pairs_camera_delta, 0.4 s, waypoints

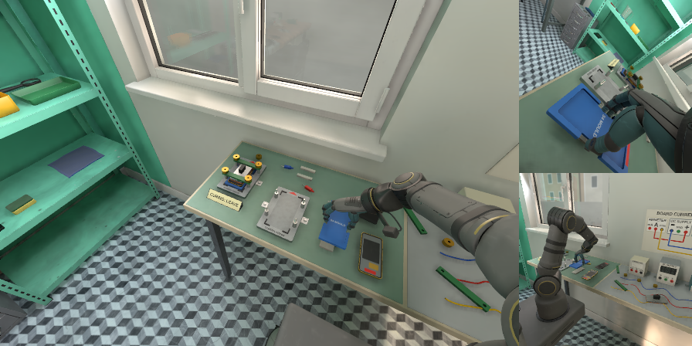R 225 141 605, 0 70 71, -88 -34 33, 50, tips 12 6 105, 18 68 106, 4 69 106. Base. Head 26 45. Camera 594, 0 -70 -71

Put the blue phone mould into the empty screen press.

position x=-81 y=-52 z=+7 rotation rx=+0.1 ry=+0.5 rz=+0.7 grip=-14 thumb thumb_x=+0 thumb_y=+8 thumb_z=+0 index index_x=+0 index_y=-5 index_z=-1 middle middle_x=+0 middle_y=-3 middle_z=+0 | base forward=-1 left=+1 turn_left=+0.0 | head pan=-0.1 tilt=+0.0
